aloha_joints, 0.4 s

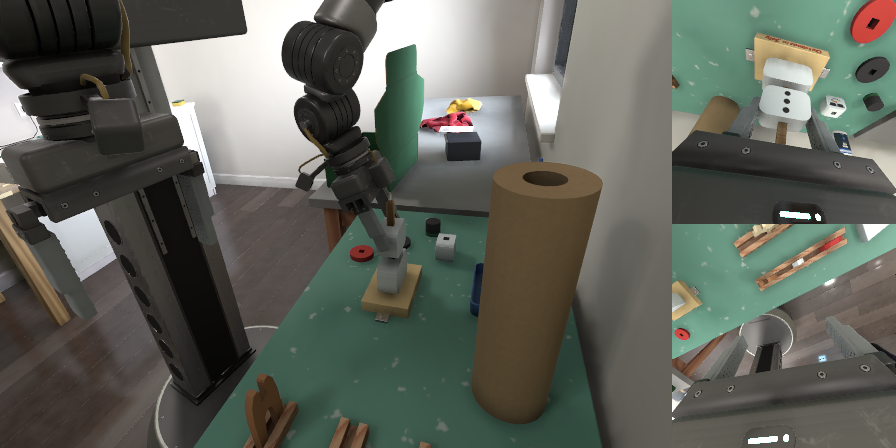R joints 83 41 -96 124 -84 -10 172, 416 -258 251, 0 0 -100, 0 -100 0, 110. L joints 81 -2 -128 98 -65 -35 26, 474 75 121, 39 10 -92, -23 97 1, 61. Torso joints 848. Base. Camera 727 -376 422, -55 69 -48, 81 57 -10
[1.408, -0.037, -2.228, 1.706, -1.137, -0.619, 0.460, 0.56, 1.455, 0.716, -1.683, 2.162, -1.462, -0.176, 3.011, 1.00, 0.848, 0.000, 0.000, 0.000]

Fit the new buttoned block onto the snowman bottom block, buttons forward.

[1.358, -0.023, -2.222, 1.661, -1.115, -0.656, 0.407, 0.47, 1.453, 0.715, -1.684, 2.157, -1.461, -0.178, 3.007, 1.00, 0.849, 0.000, 0.000, 0.000]
